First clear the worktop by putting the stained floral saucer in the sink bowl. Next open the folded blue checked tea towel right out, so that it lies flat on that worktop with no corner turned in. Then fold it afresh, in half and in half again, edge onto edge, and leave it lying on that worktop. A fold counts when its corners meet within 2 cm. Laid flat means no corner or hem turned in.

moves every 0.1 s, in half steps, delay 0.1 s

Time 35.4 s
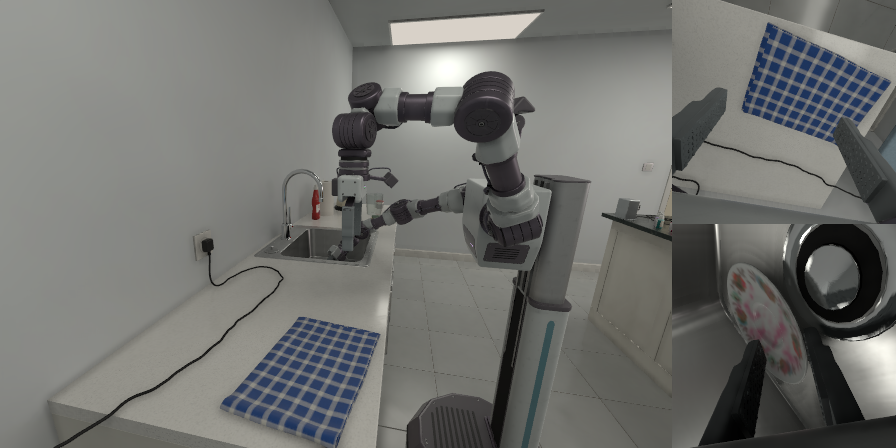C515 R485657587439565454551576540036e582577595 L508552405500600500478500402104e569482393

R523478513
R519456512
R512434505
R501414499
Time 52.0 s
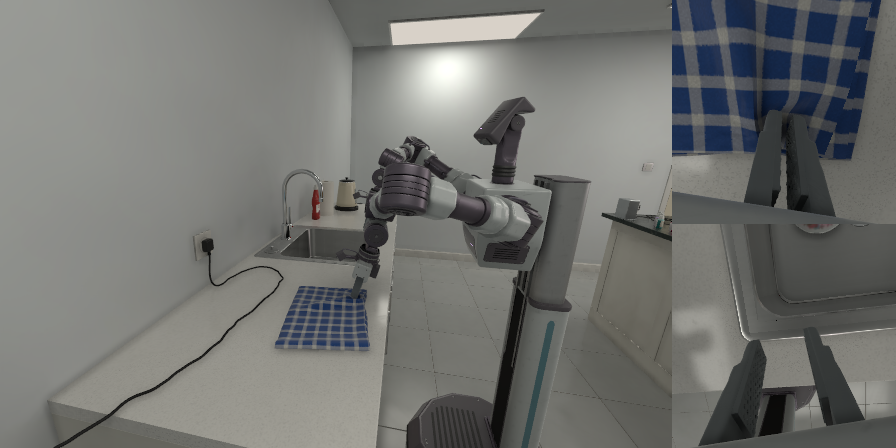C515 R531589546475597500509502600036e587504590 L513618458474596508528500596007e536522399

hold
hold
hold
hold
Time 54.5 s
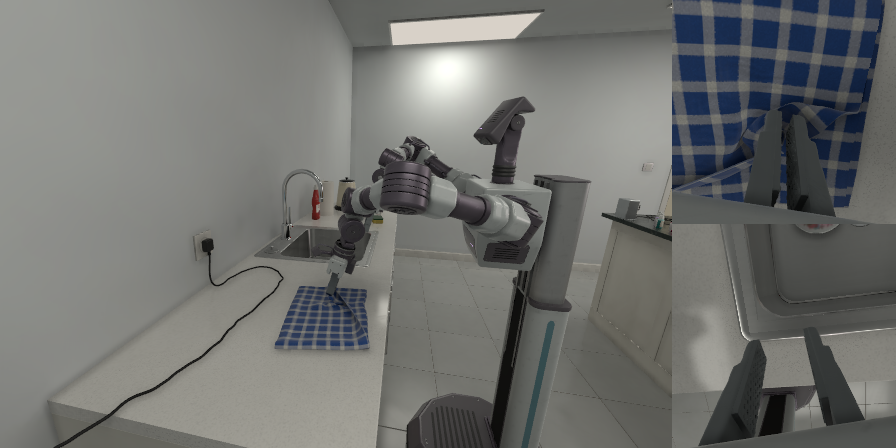C515 R531589546475597500509502600036e587504590 L493615456474596508527500596007e536522400

L476508497
hold
hold
hold
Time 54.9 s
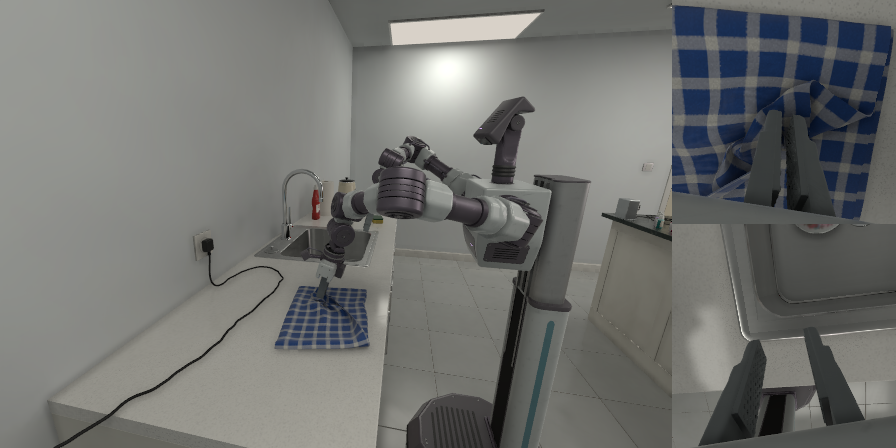C515 R531589546475597500509502600036e587504590 L487617455473596508527500596007e535524401

hold
hold
hold
L500496500500500500533
L503494500
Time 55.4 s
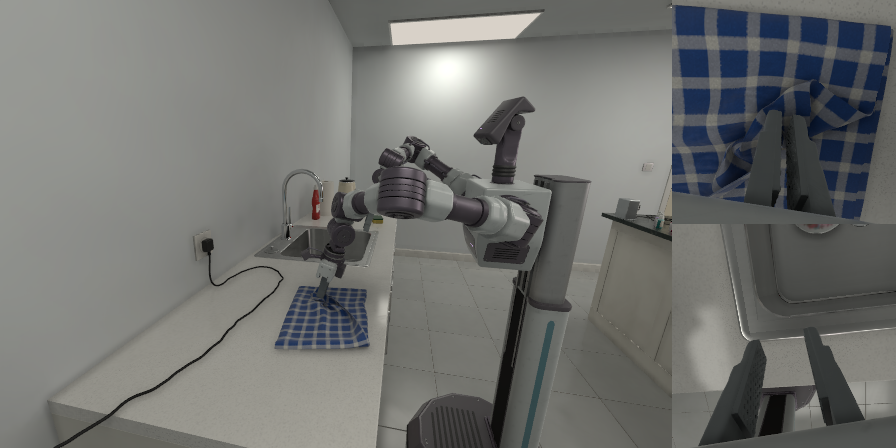C515 R531589546475597500509502600036e587504590 L487617455473596508527500596007e535524401

L503492500
L503490500
L503486500501500499500
L506478500
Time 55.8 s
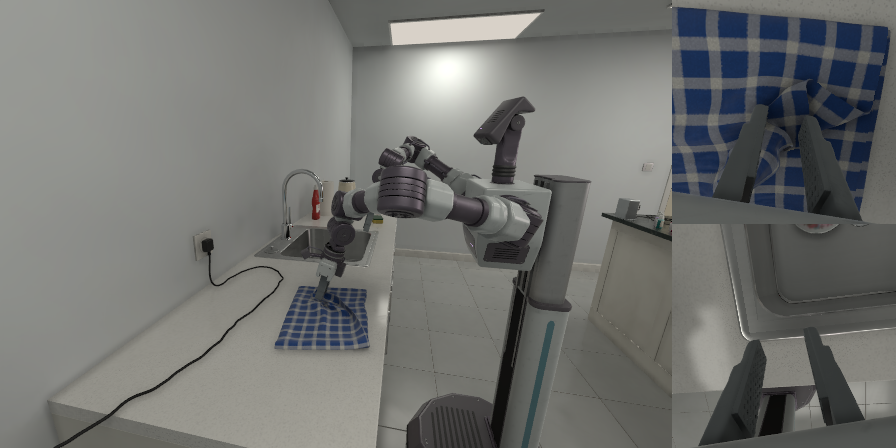C515 R531589546475597500509502600036e587504590 L487616455473596508527500596029e535524401

L511464497
L520450499
L536452506500496500500
L556466513499492499500
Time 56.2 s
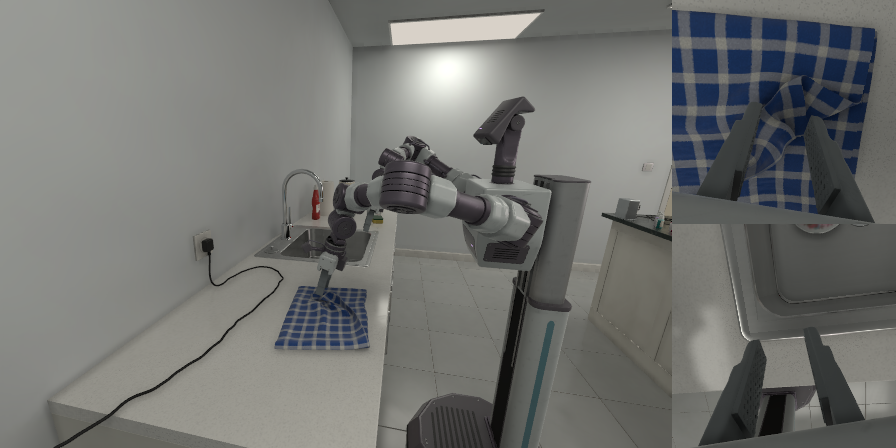C515 R531589546475597500509502600036e587504590 L489610455474596508527499596040e537520400

L576486524499486499500e502476518
L589498533499484501500
L592512533499484501500
L586520528500488500500
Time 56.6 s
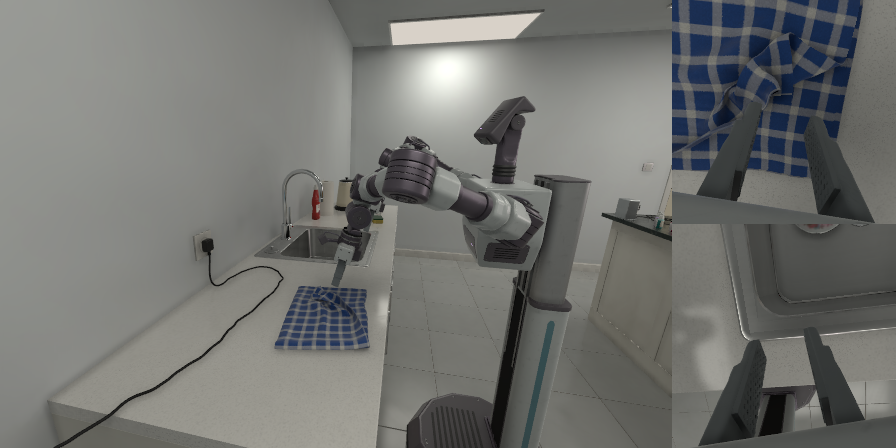C515 R531589546475597500509502600036e587504590 L502606459473596506520500598040e538515402

L569526517500492497500
L551526506
L527518500
hold
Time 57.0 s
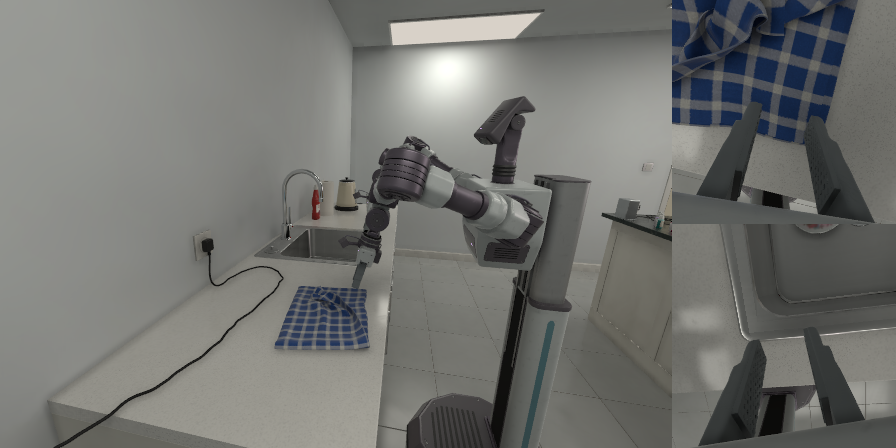C515 R531589547475597500509502600036e587504590 L515610463473596504514500599040e536516407

L503500500
hold
L503498500
L503506500
L503520503501502501500
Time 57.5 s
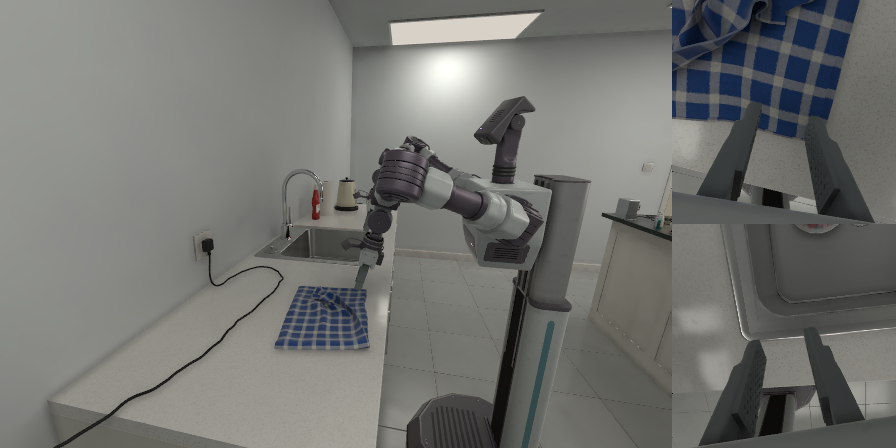C515 R531589546475597500509502600036e587504590 L517611463473596504514500599040e536516407

L504532504500504503500
L504538504499506501500
L503532503
L501524501
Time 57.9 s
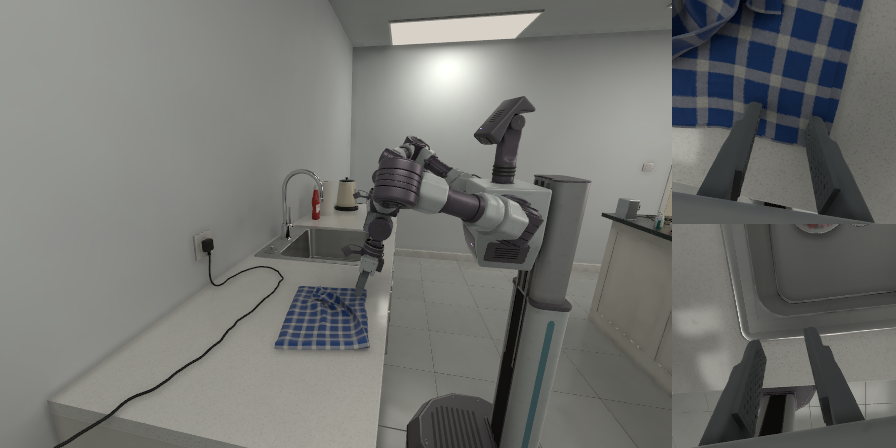C515 R531589546475597500509502600036e587504590 L517618464473596504516500599040e534520408

L503512500
L503504500
hold
hold
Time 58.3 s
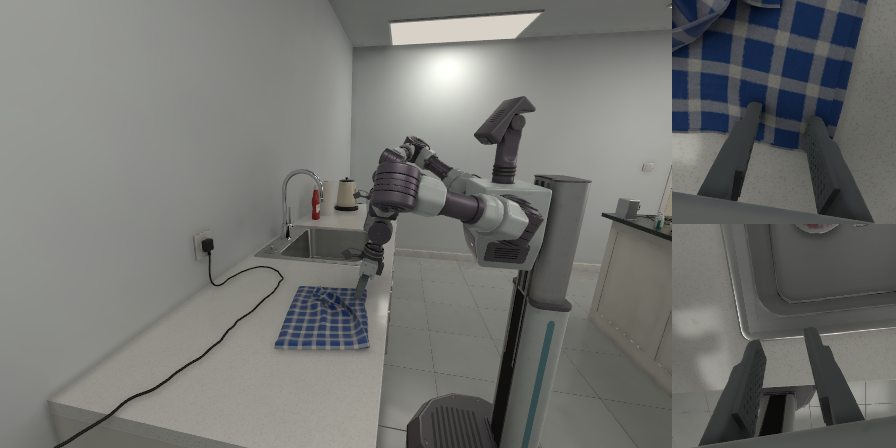C515 R531589546475597500509502600036e587504590 L517620464472596504517500599040e533522409

L500510500500500500490
L500514500500500500490e497506503
L500516500500500500490
L500514497500500500490
L500514497500500500490
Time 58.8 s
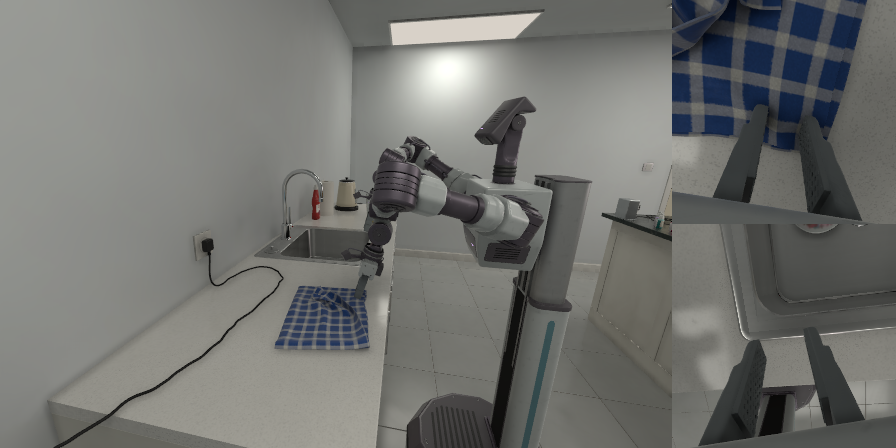C515 R532589547474597500509502600036e587504590 L517620465472596505517500599028e533522410

L500512497501500499490
L501510499500500497490
L503510500499500499492
L504508501500500500494
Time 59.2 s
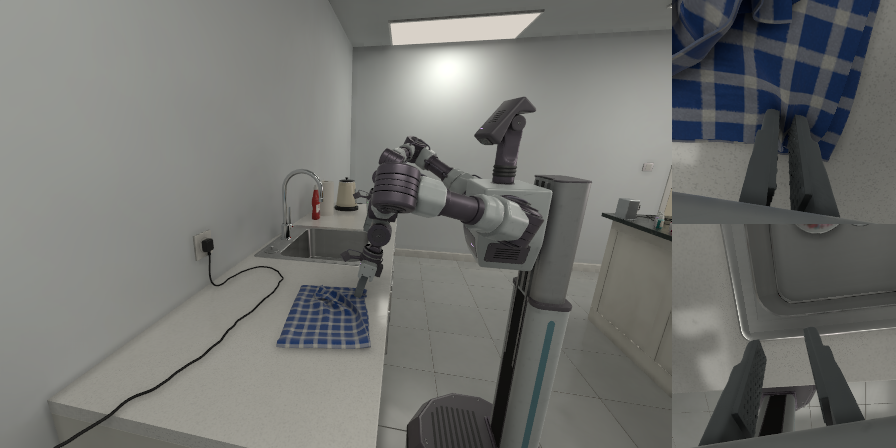C515 R531589546475597500509502600036e587504590 L517621464473596504517500599009e533523409

L504506501
hold
hold
hold
hold
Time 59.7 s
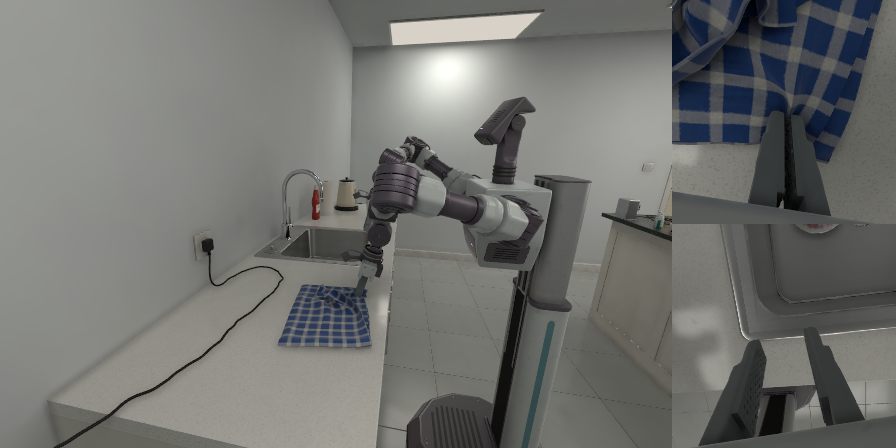C515 R531589546475597500509502600036e587504590 L517621464472596505517500599003e533523410

L501490493
L498474487
L494456480501498499500
L493444478501496499500
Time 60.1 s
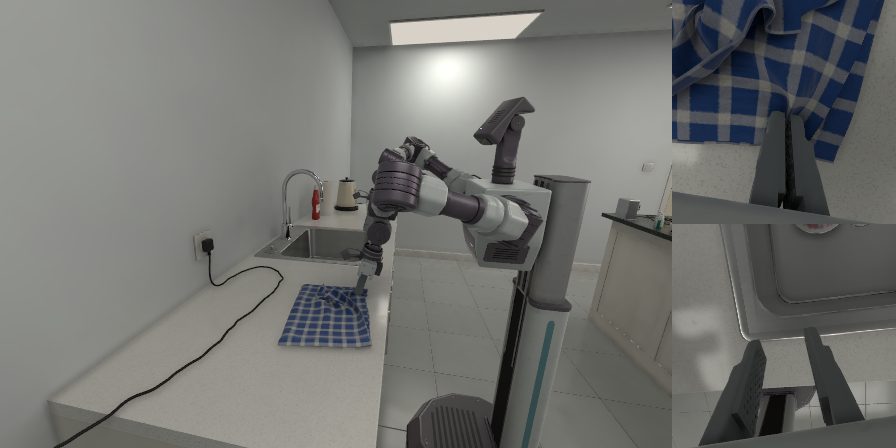C515 R531589547475597500509502600036e587504590 L516619463473596505517500599002e534522408

L493444478500496500500
L496454483500496500500
L498474490
L500490497
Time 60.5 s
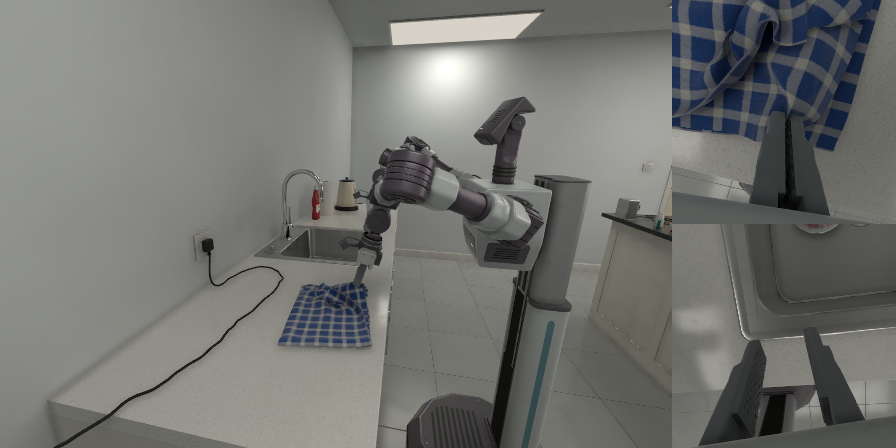C515 R531589546475597500509502600036e588504590 L515609459473596504514499599002e538516402

hold
hold
hold
hold
hold
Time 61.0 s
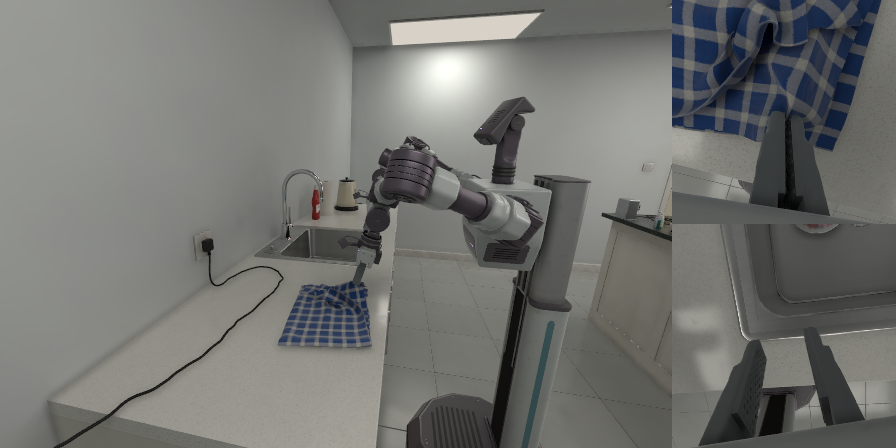C515 R531589546475597500509502600036e587504590 L514608459473596504514499599002e538515402

hold
R499500480500500500504 L496484483503492503500
R495500458501502501500 L490466464506482505500
R490500428 L483444438509470508500e537476439
R488500410501502501500 L481432420512462511500e551470427
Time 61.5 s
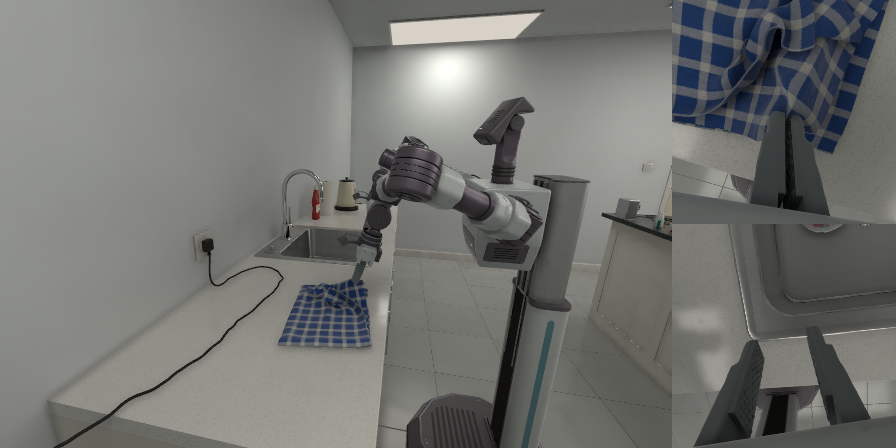C515 R530589542474597501510502599040e585504587 L513604455470595504506497600002e540514398

R486500400501502501500 L478422412512458514500e563460425
R486502400503504500500 L477422413513456515500e565468429
R486502403 L478420415512456514500e562478432
R485502404500502500500 L477422413513456512500e565478441
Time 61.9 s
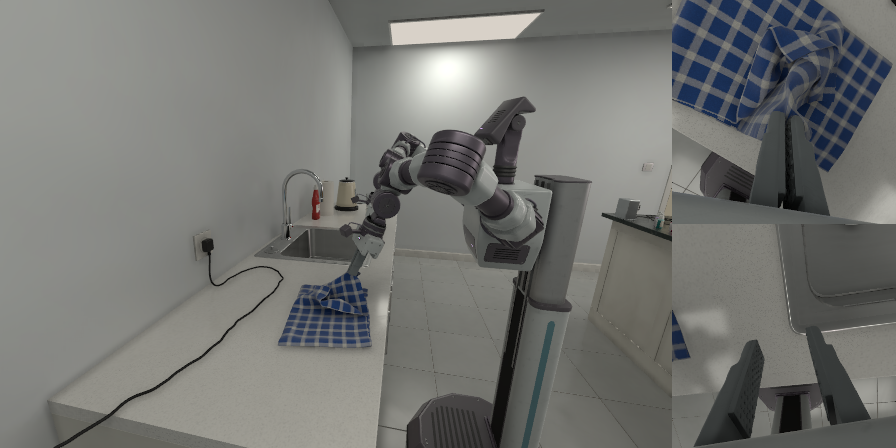C515 R527590522474597503512500599040e575501572 L508590438461592503478487597002e552507383

R486506406500502500500 L477428413513454512500e560486447
R488510410 L477438413516452512500e552500450
R491516415 L477456413517448511500e538518453
R491520421 L478472415522446509500e532526456
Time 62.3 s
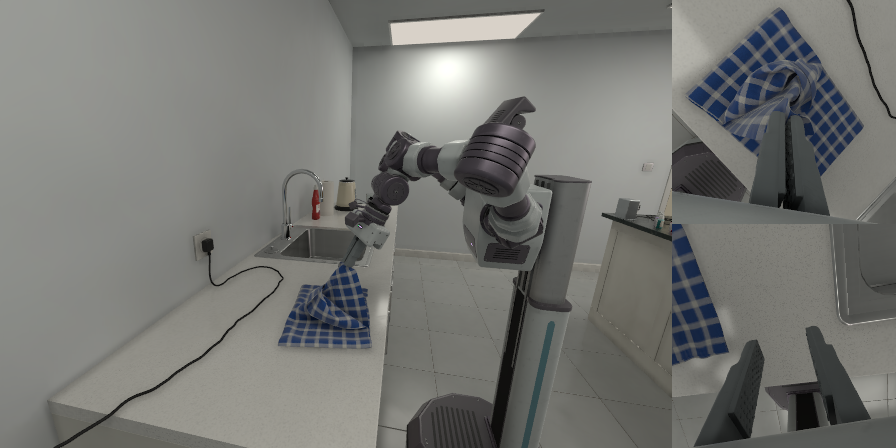C515 R524591503475597504513499599040e567501554 L504576420453588499450475583002e565505371

R493524425 L477480416523444508500e528530461
R493526425 L477482416523444508500
R494526427 L478486415523444508500
R494526427 L481486414523444508500
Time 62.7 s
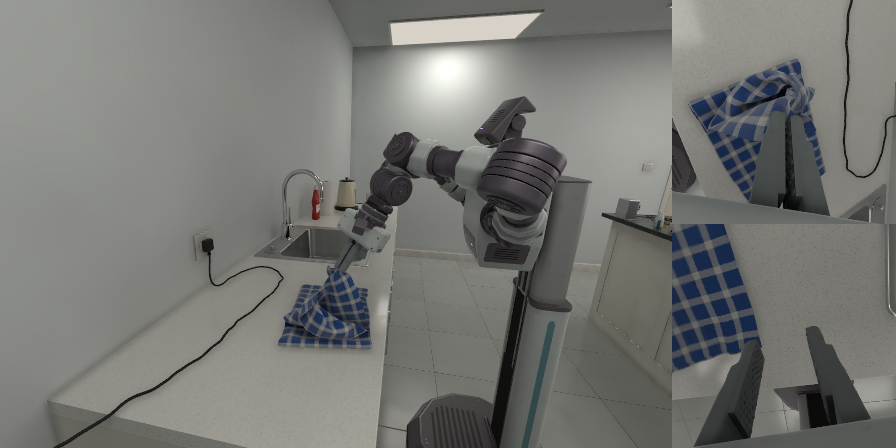C515 R522597488475597504513499599040e562504539 L499573402450586495426460554002e571511362

R496528428 L481486414523444508500e522522476
R494530432 L481486420522448509500e518514484
R491538442 L483488430517456508500e515510487
R490544455 L488492442514466505500e509510490
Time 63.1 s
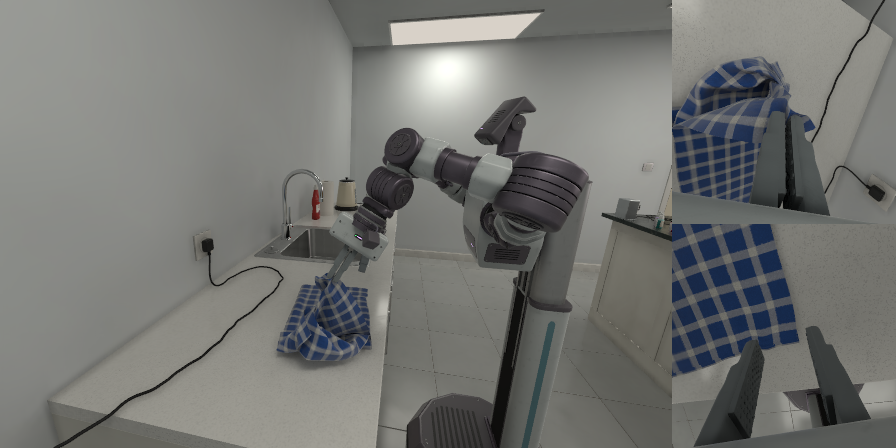C515 R521603473475597504513499599040e559509525 L494571385448585490415450516002e576516357

R490542472 L493496461510476504500
R492534485 L496496475507486501500
R497518494 L500496489504494501500
R501506499 L501496499501498501500
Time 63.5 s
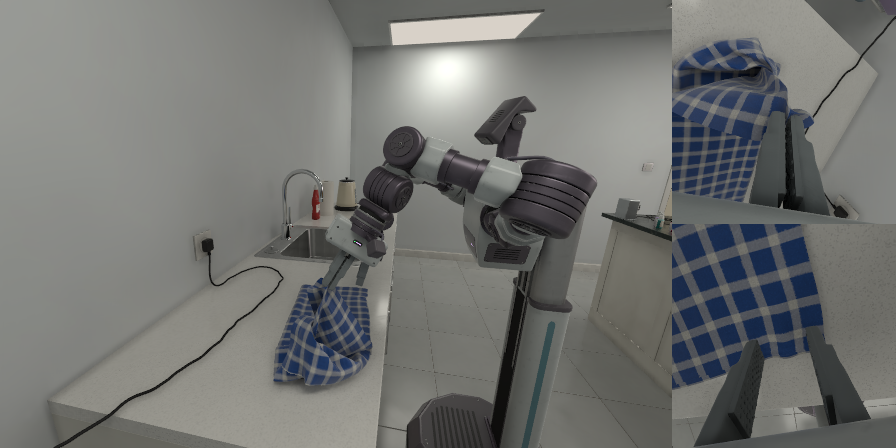C515 R518611468475597504513500599040e557516517 L492570377449585489414448500002e578518355

hold
hold
hold
hold
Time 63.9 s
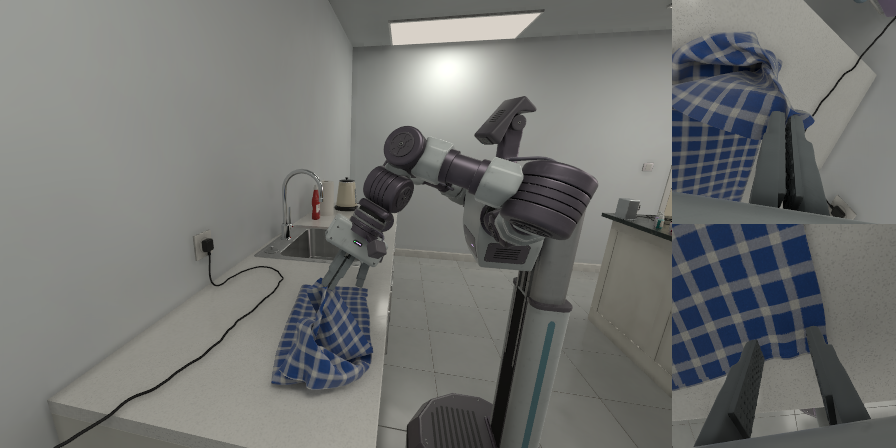C515 R518611467475597504513500599040e557517516 L492570377448585489415448499002e578519355

hold
R502498504 L504496504
R503498506
hold
L503496503
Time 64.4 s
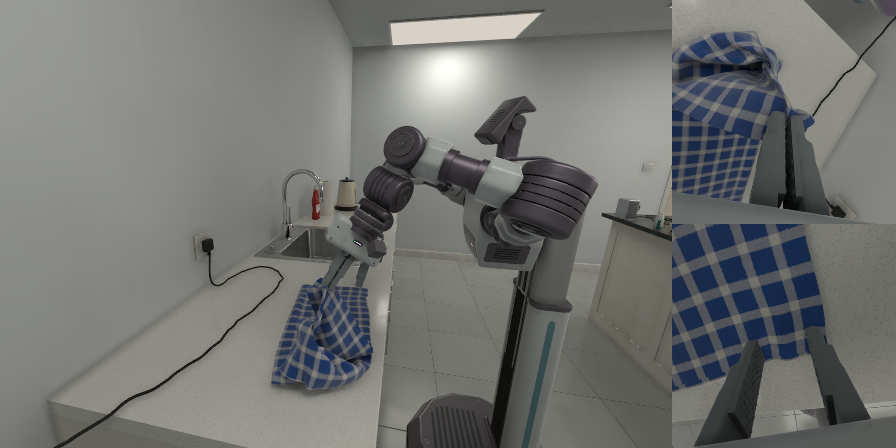C515 R518611468475597504513500599040e557517517 L492570378448585489415448499002e578518355

hold
hold
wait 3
R502512504
R500528506499502501500
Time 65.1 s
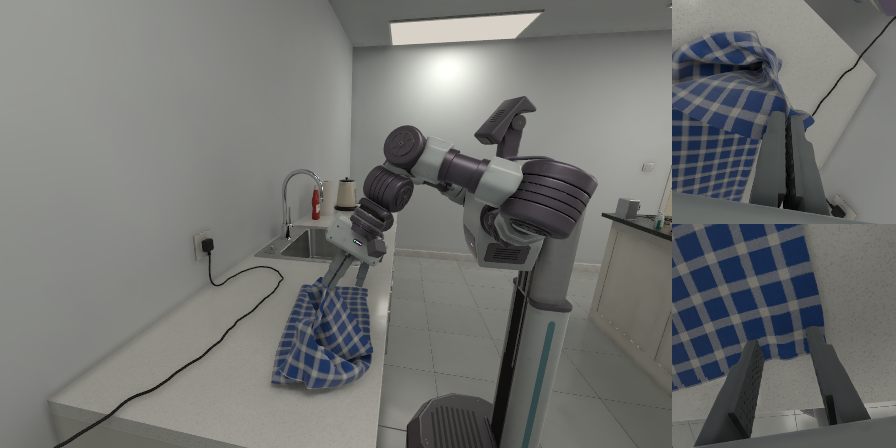C515 R518611468474597504513500599040e557517517 L492570378448585489415448499002e578518355

R499540507
R500538508
R500530506
R502520504
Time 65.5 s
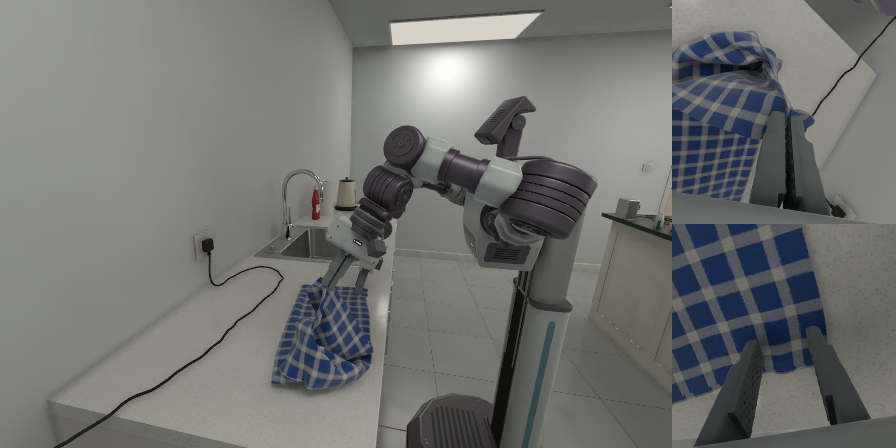C515 R518618469474597503514500599040e555521517 L492570378448585489415448499002e578518355

hold
hold
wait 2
R501508501500500500490
R500512503500500500490
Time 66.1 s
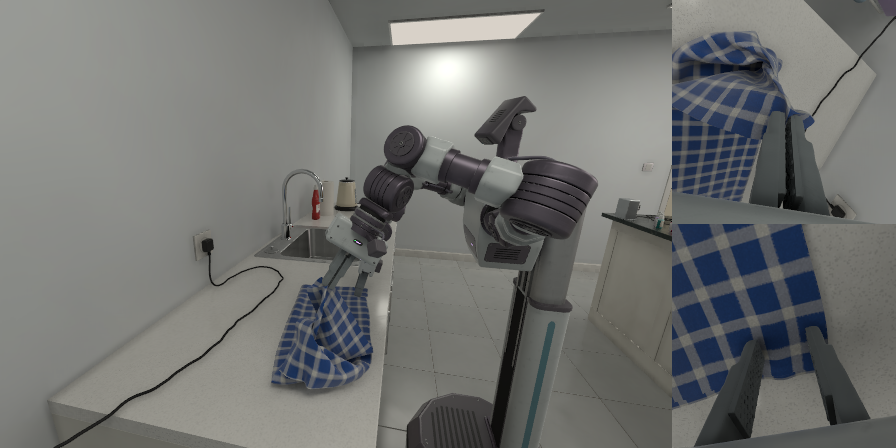C515 R518620469474596503514500599040e555523517 L492570378448585489415448499002e578518355

R500514503500500500490
R501514501500500500490
R503512500500500500490
R503510500500500500490
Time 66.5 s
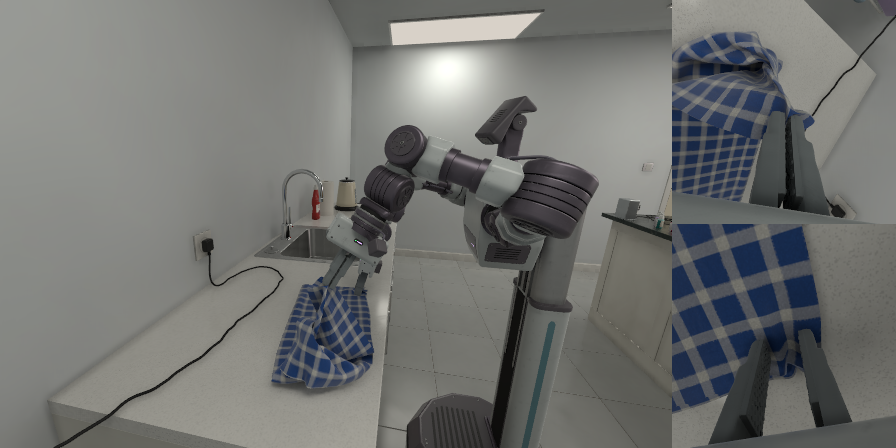C515 R517621469474596504514500599024e555524517 L493570378448585489415448499002e578518355

R501508501500500500491
R501508501500500500493
R503506500500500500495
hold
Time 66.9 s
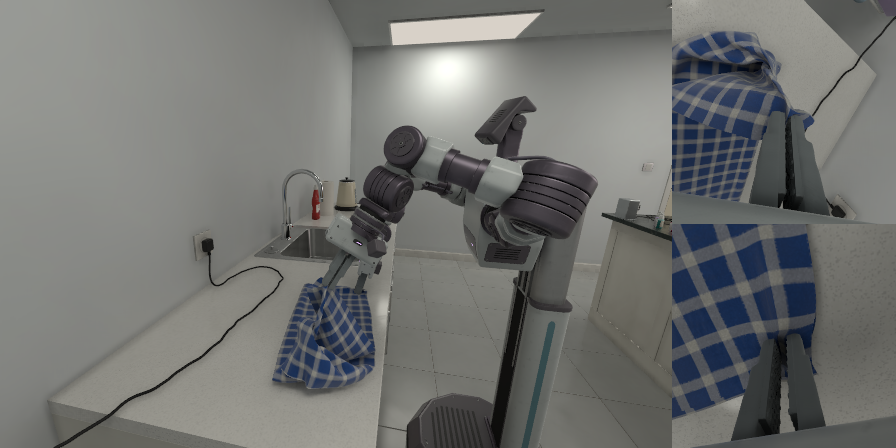C515 R517622469474596504514500599006e554524517 L492570378448585489415448499002e578518355

L501498501
hold
hold
R506488503e504488498
R506472505499498499500
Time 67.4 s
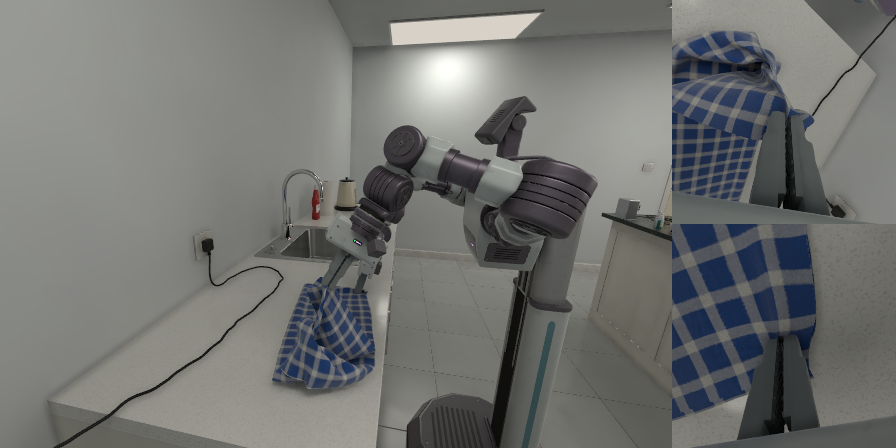C515 R517622469474596504515500599003e554524517 L492570378448585489415448499002e578518355

R506452508
R507442510
R507442510
R506454508
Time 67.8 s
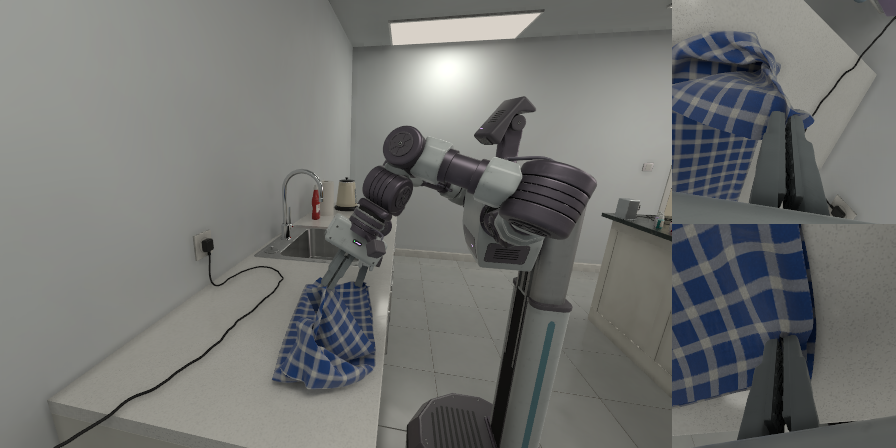C515 R518615470474597503514500599003e556518519 L492570378448585489415448499002e578518355

R506474505
R503488503
hold
hold
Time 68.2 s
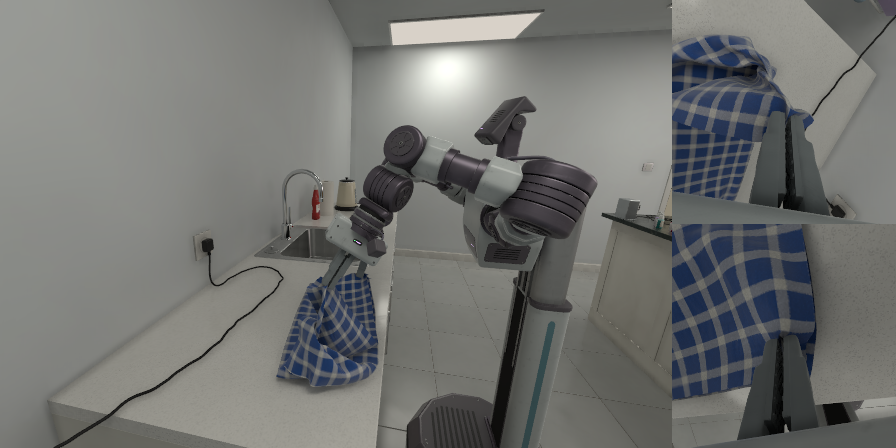C515 R518608471474597503514500599003e557514520 L492570378448585489415448499002e578518355

hold
hold
hold
hold
hold
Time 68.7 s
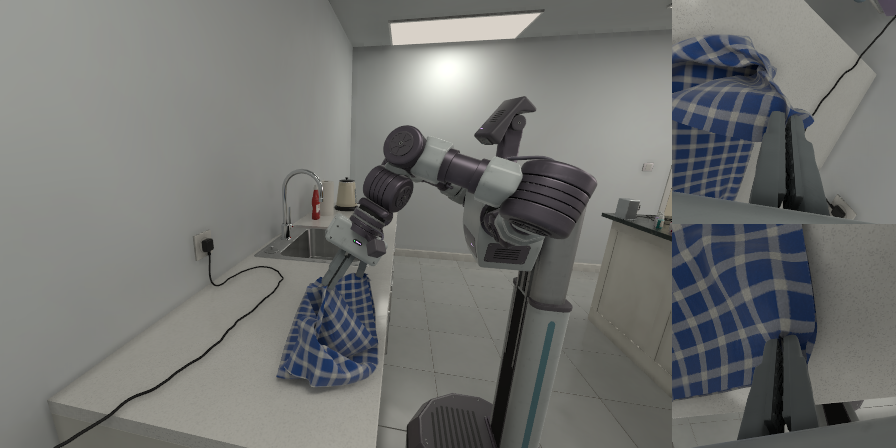C515 R518608471474597503514500599003e557514520 L492570378448585489415448499002e578518355

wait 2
R503518503
R502538504500498500500
R500554506
R499554507
R502544507
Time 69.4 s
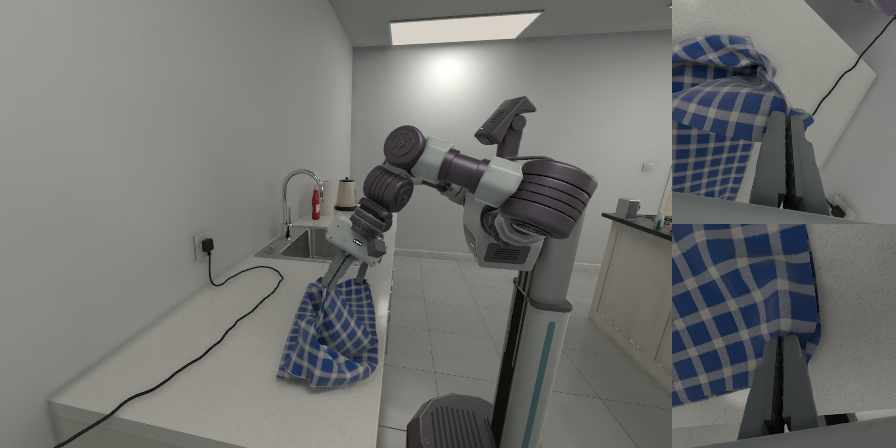C515 R518615472475597503513500599003e556518520 L492570378448585489415448499002e578518355

R505530507
R504512504
hold
hold
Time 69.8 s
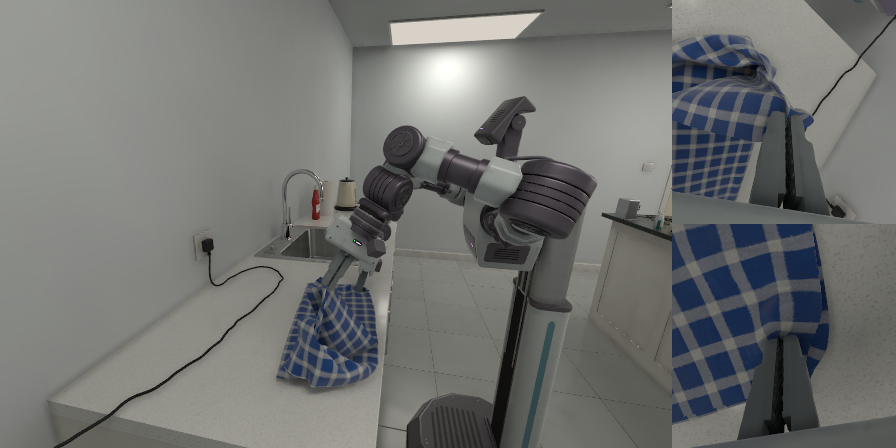C515 R518622472475597503513500599003e554523520 L492570378448585489415448499002e578518355

hold
R501498501500500500540
R503496503
R504494501500502500500
R504490501
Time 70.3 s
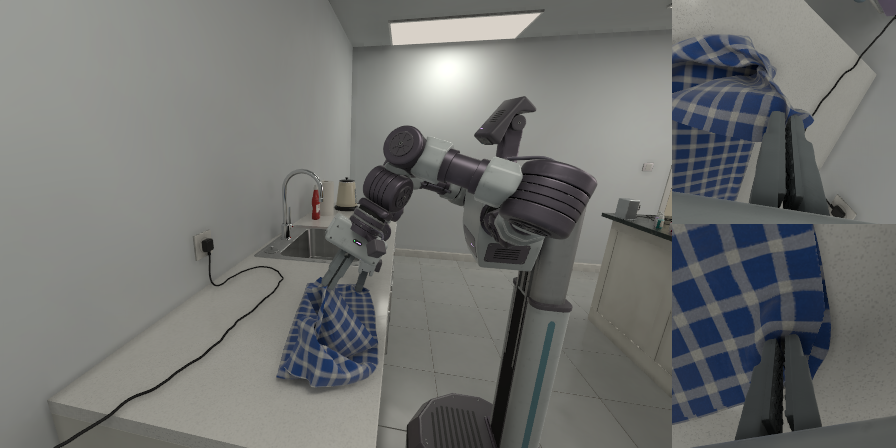C515 R518621472475597503513500599005e554523520 L492570378448585489415448499002e578518355

R504484501
R503476503
R500464506500504500500
R497456506499510499500
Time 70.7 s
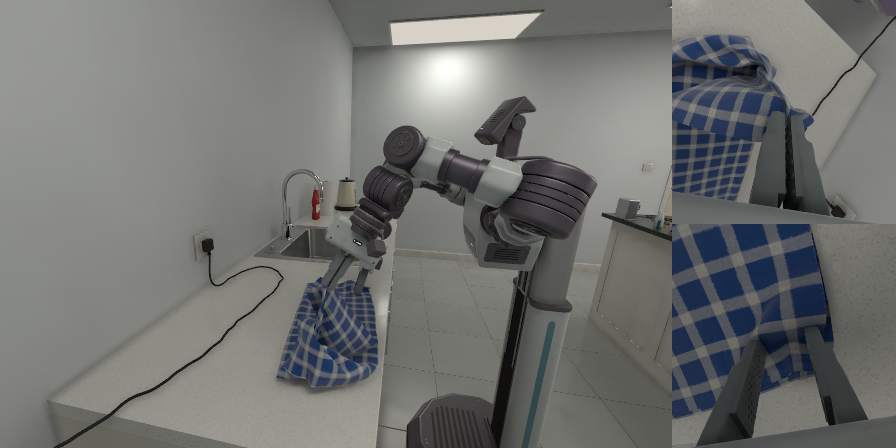C515 R518619472475597503514500599043e555521521 L492570378448585489415448499002e578518355

R496462507491530495500e506484503
R499478507485550489500
R498490509481566485500
R499496507480574484500
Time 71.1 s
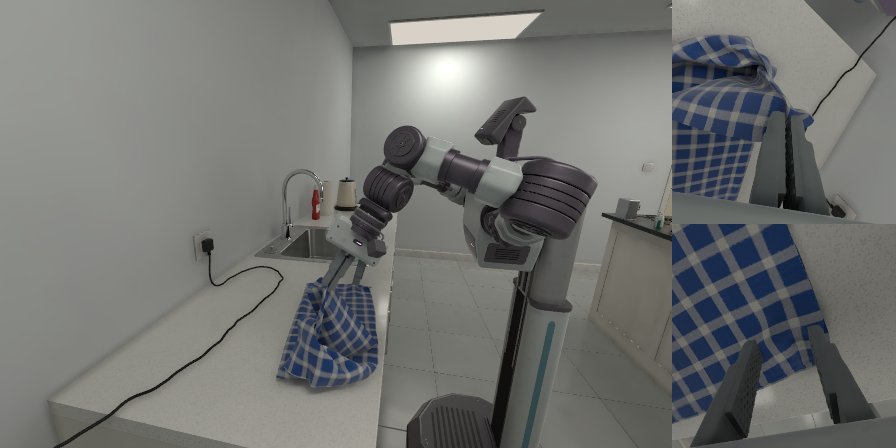C515 R517612473479598503532504595043e556518522 L492570378448585489415448499002e578518355

R499496507480578484500
R500498506480578484500e492520517
R499496504480578484500e495512520
R497494506478578485500
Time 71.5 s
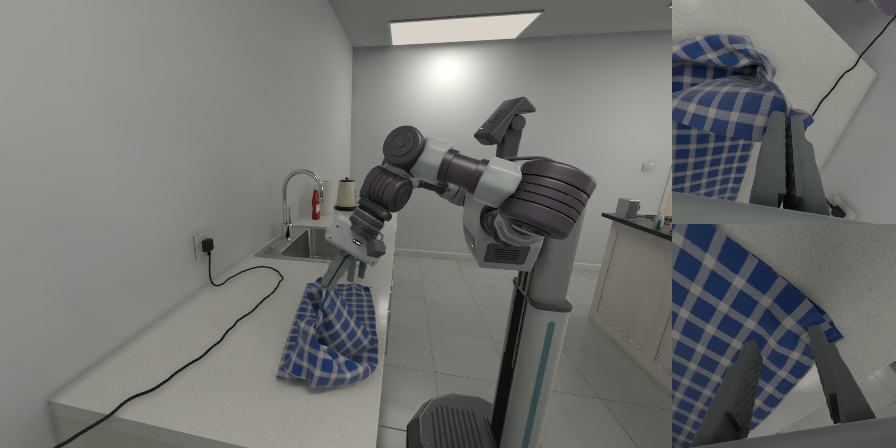C515 R516611474490599497575509565043e554523526 L492570378448585489415448500002e578518355

R496494504477578484500
R496496504478576483500
R494498503481568485500e497516527
R496496502485556489500
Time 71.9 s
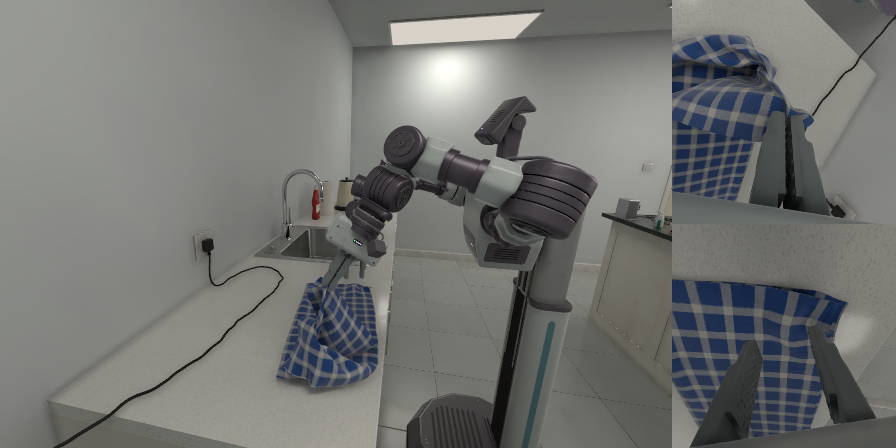C515 R515611475497599486599505516043e552527533 L492570378448585489415448499002e578518355

R501496501491532495500
hold
hold
R503500503500500500500
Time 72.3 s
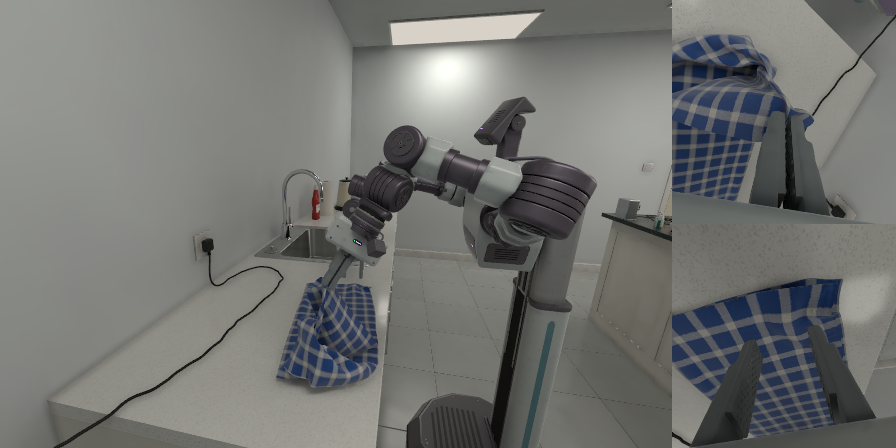C515 R514610475498598479599500490043e552528538 L492570378448585489415448499002e578519355

hold
R503498503
hold
hold
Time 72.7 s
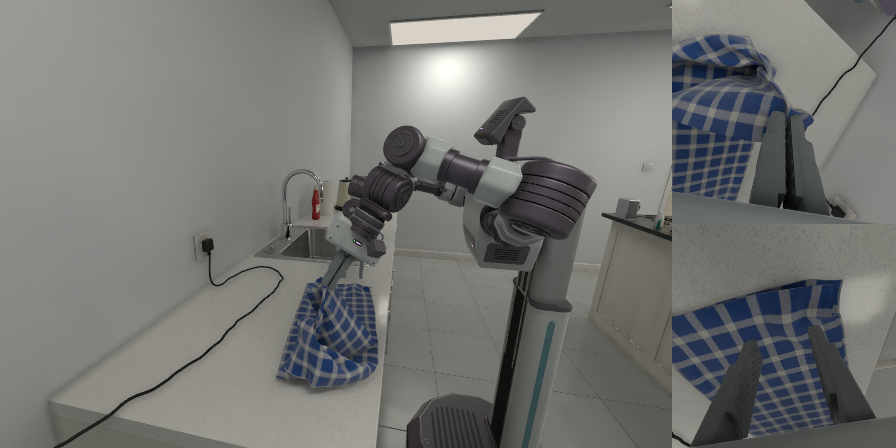C515 R514611475498598479599500489043e552528538 L492570378448585489415448499002e578519355

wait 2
R507514504500504500497
R514530508500508500500
R519542509500512500500
R519542509500512500500e496526513
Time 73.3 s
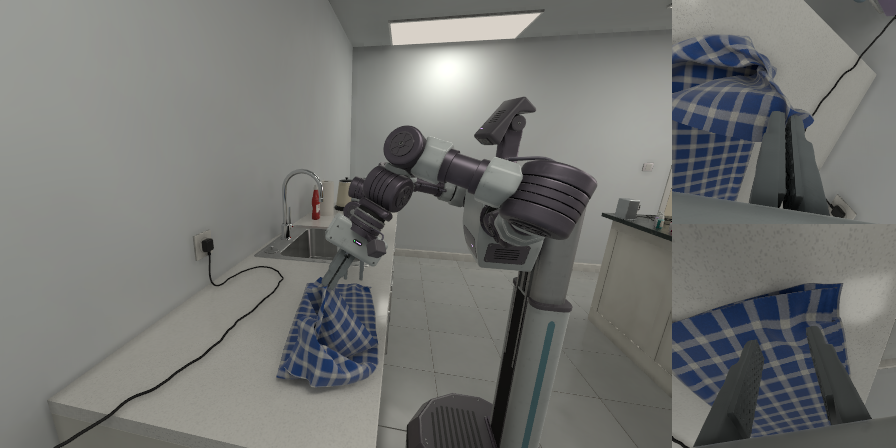C515 R515613476497598480599500487040e552530539 L492570378448585489415448499002e578519355

R513534507500508500500
R507522504
R504510501
hold
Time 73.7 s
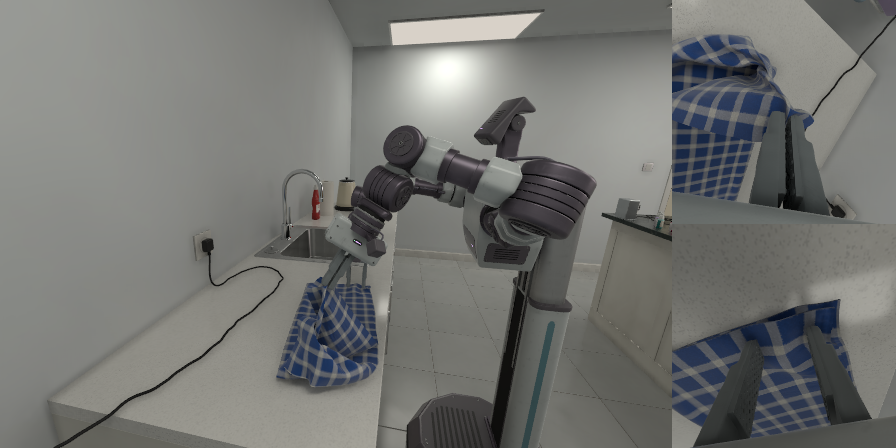C515 R517620477496598480598500481040e551534541 L492570378448585489415448500002e578519355

hold
hold
R503508500500500500460
R503514500
R503516500
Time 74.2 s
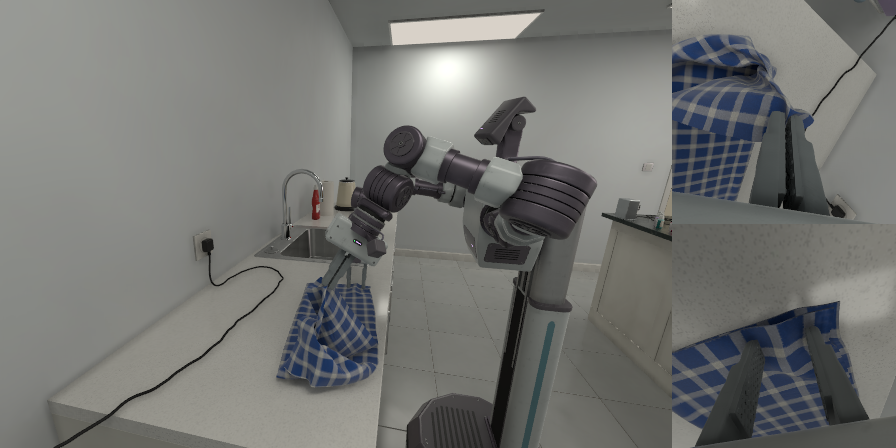C515 R517621477496598480598500481036e551535541 L492570378448585489415448499002e578519355

hold
R501512501
hold
hold
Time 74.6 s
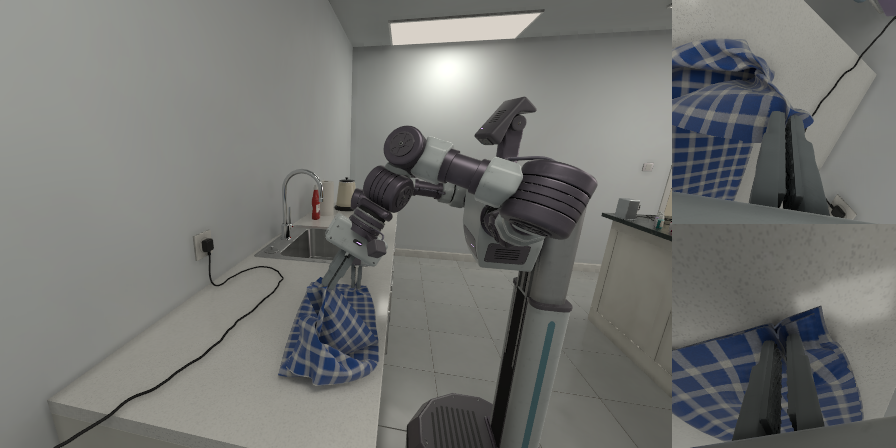C515 R517622476496598480598500481004e551536540 L492570378448585489415448499002e578519355

hold
hold
hold
hold
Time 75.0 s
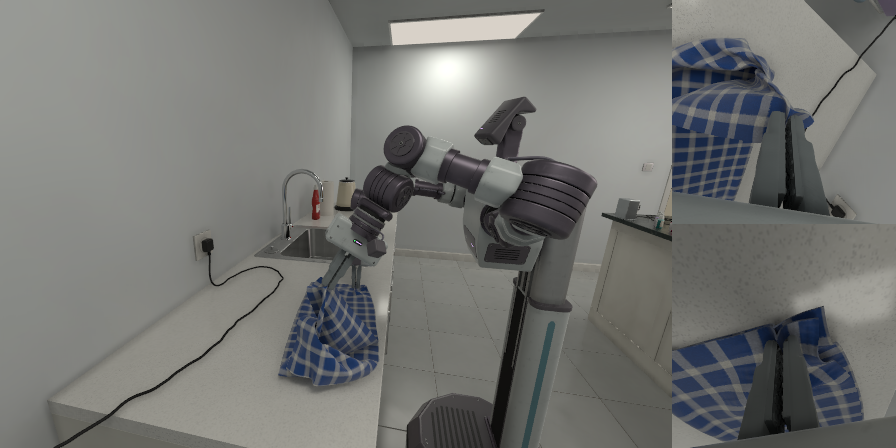C515 R517622476496598480598500481003e551536540 L492570378448585489415448499002e578519355

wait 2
R503488506
R503470511499500499500
R502448513
R502438515
R502440515
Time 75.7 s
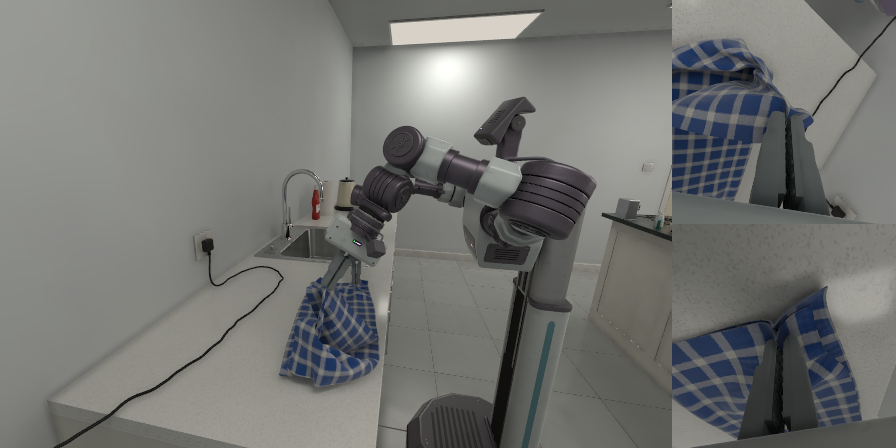C515 R517619477497598479598499481003e552533542 L492570378448585489415448499002e578519355

R502452513
R502472507
hold
hold
